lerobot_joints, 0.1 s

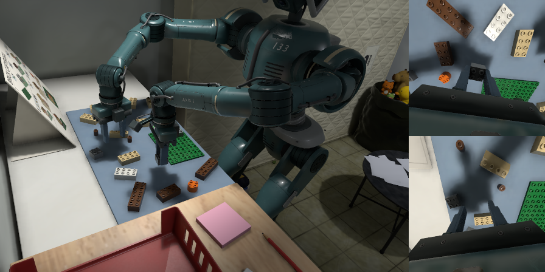R joints 91 27 -106 73 -84 76 -57, 550 -156 72, -1 0 -100, -98 -22 1, 49. L joints 95 14 -109 87 95 -73 65, 463 17 81, 1 1 -100, -13 -99 -1, 30. Torso joints 341. Base. Camera 795 682 659, -49 -68 -55, -85 52 11
{"right_j1.pos": 90.7, "right_j2.pos": 26.5, "right_j3.pos": -105.8, "right_j4.pos": 73.2, "right_j5.pos": -84.3, "right_j6.pos": 76.0, "right_j7.pos": -56.8, "right_grip.pos": 45, "left_j1.pos": 94.9, "left_j2.pos": 13.6, "left_j3.pos": -108.6, "left_j4.pos": 87.5, "left_j5.pos": 95.2, "left_j6.pos": -73.0, "left_j7.pos": 64.8, "left_grip.pos": 28, "t1.pos": 341.0, "forward.pos": 0.0, "left.pos": 0.0, "turn_left.pos": 0.0}

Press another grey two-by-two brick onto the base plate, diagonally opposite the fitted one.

{"right_j1.pos": 87.8, "right_j2.pos": 19.2, "right_j3.pos": -104.6, "right_j4.pos": 56.5, "right_j5.pos": -83.5, "right_j6.pos": 76.5, "right_j7.pos": -68.7, "right_grip.pos": 45, "left_j1.pos": 94.6, "left_j2.pos": 8.2, "left_j3.pos": -107.5, "left_j4.pos": 89.4, "left_j5.pos": 94.5, "left_j6.pos": -73.5, "left_j7.pos": 74.8, "left_grip.pos": 0, "t1.pos": 341.0, "forward.pos": 0.0, "left.pos": 0.0, "turn_left.pos": 0.0}
